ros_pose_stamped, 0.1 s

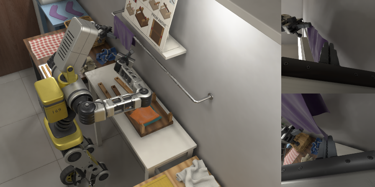R 492 188 251, 64 70 -31, 63 -71 -31, 2. L 506 410 248, 41 -91 0, 91 41 0, 2. Base. Camera -246 -1232 1485, 36 61 -70, 87 -49 1
right_pose: {position: {x: 0.4917, y: 0.1877, z: 0.2505}, orientation: {x: -0.785, y: -0.198, z: -0.491, w: 0.323}}
right_gripper: {position: 0.0018}
left_pose: {position: {x: 0.5059, y: 0.4103, z: 0.2477}, orientation: {x: 0.384, y: 0.594, z: -0.383, w: 0.594}}
left_gripper: {position: 0.0018}
base: {forward: 0.0000, left: 0.0000, turn_left: 0.000}

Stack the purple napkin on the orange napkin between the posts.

right_pose: {position: {x: 0.4904, y: 0.1871, z: 0.2505}, orientation: {x: -0.785, y: -0.198, z: -0.491, w: 0.323}}
right_gripper: {position: 0.0000}
left_pose: {position: {x: 0.5025, y: 0.4103, z: 0.2489}, orientation: {x: 0.371, y: 0.610, z: -0.381, w: 0.588}}
left_gripper: {position: 0.0000}
